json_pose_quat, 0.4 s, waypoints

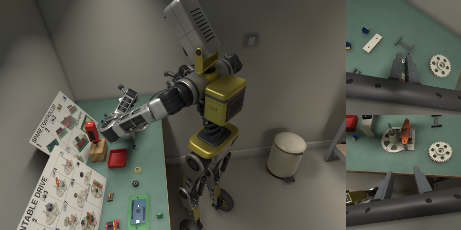R 376 -25 137, 28 62 -73, 91 -42 -1, 42. L 543 151 109, 68 -20 -71, -28 -96 0, 8. Base. Camera -508 727 902, 58 -53 -61, -71 -70 -6
{"right": {"position": [0.376, -0.025, 0.137], "rotation": [0.199, -0.785, -0.499, -0.307], "gripper": 0.042}, "left": {"position": [0.543, 0.151, 0.109], "rotation": [0.054, 0.915, -0.130, 0.379], "gripper": 0.008}, "base": [0.000, 0.000, 0.000]}

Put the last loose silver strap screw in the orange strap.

{"right": {"position": [0.376, -0.026, 0.137]}, "left": {"position": [0.465, 0.106, 0.128], "rotation": [0.124, 0.875, -0.296, 0.362], "gripper": 0.000}}
